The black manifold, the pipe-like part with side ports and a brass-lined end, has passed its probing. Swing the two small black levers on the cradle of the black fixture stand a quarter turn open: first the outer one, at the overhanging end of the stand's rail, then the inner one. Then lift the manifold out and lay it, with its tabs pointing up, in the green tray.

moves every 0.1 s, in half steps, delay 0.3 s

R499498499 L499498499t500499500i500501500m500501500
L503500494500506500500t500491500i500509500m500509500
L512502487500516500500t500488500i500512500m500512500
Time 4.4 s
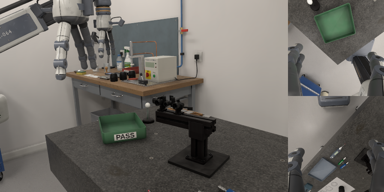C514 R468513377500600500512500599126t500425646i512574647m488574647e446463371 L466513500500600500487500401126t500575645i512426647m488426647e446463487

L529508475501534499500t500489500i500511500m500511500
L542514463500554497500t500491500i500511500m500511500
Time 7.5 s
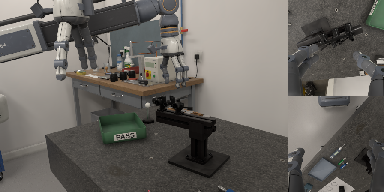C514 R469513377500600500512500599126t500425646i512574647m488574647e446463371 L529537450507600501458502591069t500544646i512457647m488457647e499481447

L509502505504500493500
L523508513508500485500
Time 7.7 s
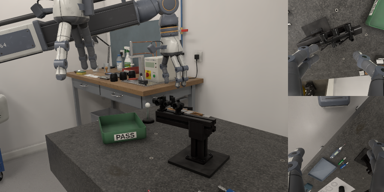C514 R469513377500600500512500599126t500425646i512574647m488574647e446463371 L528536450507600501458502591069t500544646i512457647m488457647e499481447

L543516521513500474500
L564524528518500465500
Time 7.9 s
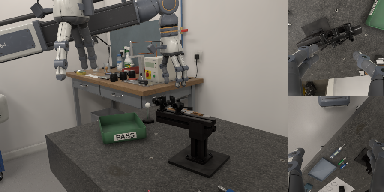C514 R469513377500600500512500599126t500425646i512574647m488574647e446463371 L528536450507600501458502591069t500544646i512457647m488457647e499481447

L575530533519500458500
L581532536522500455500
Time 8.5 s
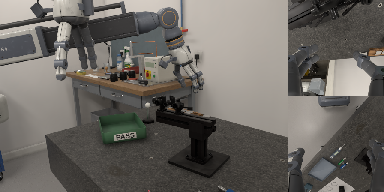C514 R469513377500600500512500599126t500425646i512574647m488574647e446463371 L546543458537592515459501591069t500544646i512457647m488457647e498491446

L567538531519500461500
L548540522514500472500
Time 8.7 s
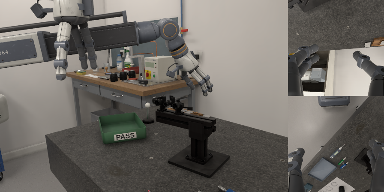C514 R469513377500600500512500599126t500425646i512574647m488574647e446463371 L555547462551583523459500591069t500544646i512457647m488457647e499499446

L520544510
L497548500500500500500
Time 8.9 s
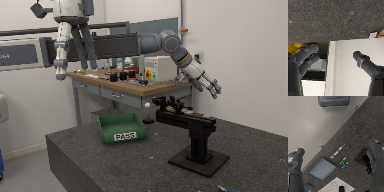C514 R469513377500600500512500599126t500425646i512574647m488574647e446463371 L564551466563572528459500591069t500544646i512457647m488457647e500507446

L483546492496500510500
L477544490494500513500
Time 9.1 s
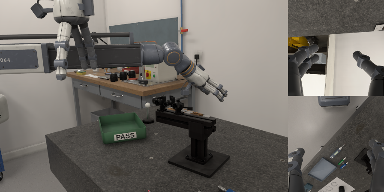C514 R469513377500600500512500599126t500425646i512574647m488574647e446463371 L570555469570564532459500591069t500544646i512457647m488457647e502515446

L475534488494500513500
L474524490495500512500
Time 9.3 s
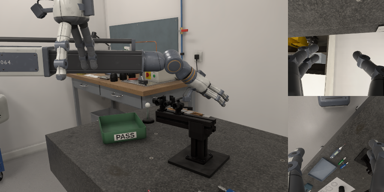C514 R469513377500600500512500599126t500425646i512574647m488574647e446463371 L571560469570564532459500591069t500544646i512457647m488457647e502520447

L475514488495500509500
L475506488497500506500
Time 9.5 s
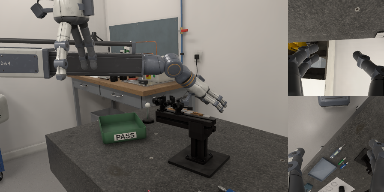C514 R469513377500600500512500599126t500425646i512574647m488574647e446463371 L568566468566568530459500591069t500544646i512457647m488457647e502523446

L480502492499500504500
L484502496499500504500
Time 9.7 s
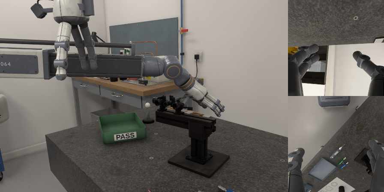C514 R469513377500600500512500599126t500425646i512574647m488574647e446463371 L566568467564571529459500591069t500544646i512457647m488457647e501523446

L492500503
L496498507499500501500
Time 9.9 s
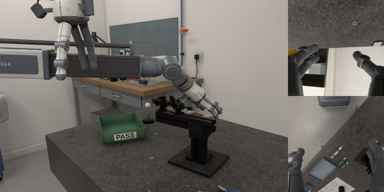C514 R469513377500600500512500599126t500425646i512574647m488574647e446463371 L564569466563572529459500591069t500544646i512457647m488457647e500523446

L499496513
L501496517
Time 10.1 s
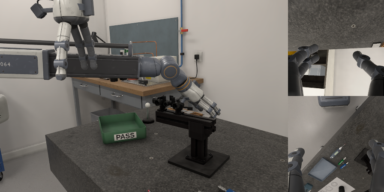C514 R469513377500600500512500599126t500425646i512574647m488574647e446463371 L562570465562573528459500591069t500544646i512457647m488457647e499523445

L500496521500500500500
L496496526500498500500
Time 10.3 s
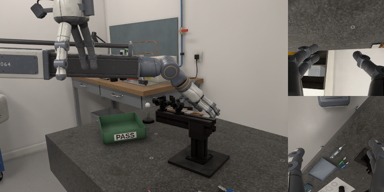C514 R469513376500600500512500599126t500425646i512574647m488574647e446463371 L562570466561574528458500591069t500544646i512457647m488457647e499523446

L490496532500492500500
L483496536500486500500
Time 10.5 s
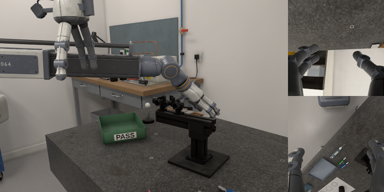C514 R469513376500600500512500599126t500425646i512574647m488574647e446463371 L562570467561574529458500591069t500544646i512457647m488457647e500523447

L478496539499480499500
L475496542499476499500
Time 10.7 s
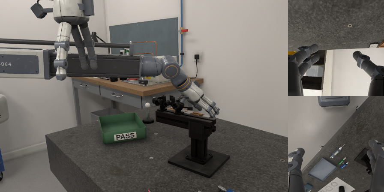C514 R469513376500600500512500599126t500425646i512574647m488574647e446463371 L562570470560574530456499590069t500544646i512457647m488457647e500523449

L472496542500474500500
L471496541500474500500
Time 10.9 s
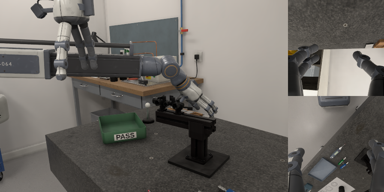C514 R469513377500600500512500599126t500425646i512574647m488574647e446463371 L561570473559574533452499588069t500544646i512457647m488457647e500523450

L468496538500474500500
L468496535500474500500
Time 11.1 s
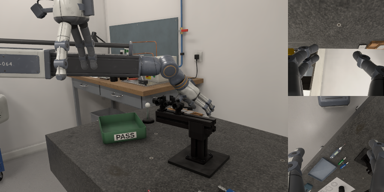C514 R469513377500600500512500599126t500425646i512574647m488574647e446463371 L559570478556574537445500583069t500544646i512457647m488457647e499523452

L469496528500476500500
L473496524501480501500
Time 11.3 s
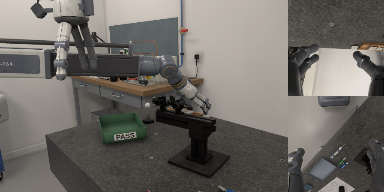C514 R469513377500600500512500599126t500425646i512574647m488574647e446463371 L556570482552574542437500578069t500544646i512457647m488457647e499523453

L474496520501484501500
L478496515501486499500
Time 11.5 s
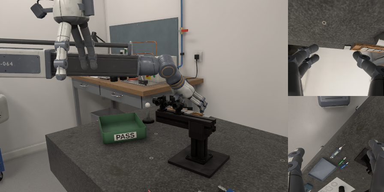C514 R469513377500600500512500599126t500425646i512574647m488574647e446463371 L552570486548574547430500571069t500544646i512457647m488457647e498523454

L482496511501490499500
L489496506500494500500
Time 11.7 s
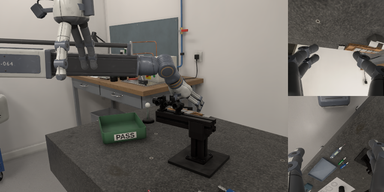C514 R469513377500600500512500599126t500425646i512574647m488574647e446463371 L550570489544574550425500566069t500544646i512457647m488457647e497523454

L492496503
hold
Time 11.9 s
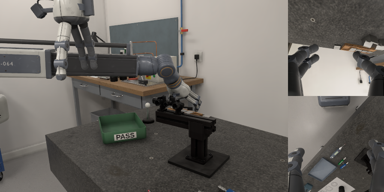C514 R469513377500600500512500599126t500425646i512574647m488574647e446463371 L547570491541574553421500562069t500544646i512457647m488457647e497523454

hold
hold
